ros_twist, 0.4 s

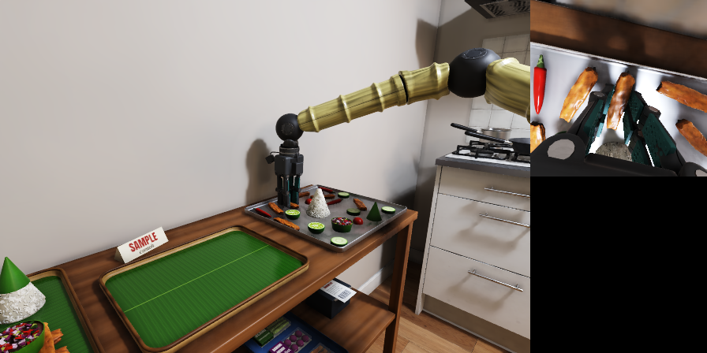R 881 -450 877, 0 0 -100, -37 -93 0, 26. Camera 490 369 1195, 49 -83 -26, -86 -50 0

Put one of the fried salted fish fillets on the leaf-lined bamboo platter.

twist: {linear: {x: 0.002, y: 0.000, z: 0.009}, angular: {x: 0.00, y: 0.00, z: 0.00}}
gripper: {position: 0.018}
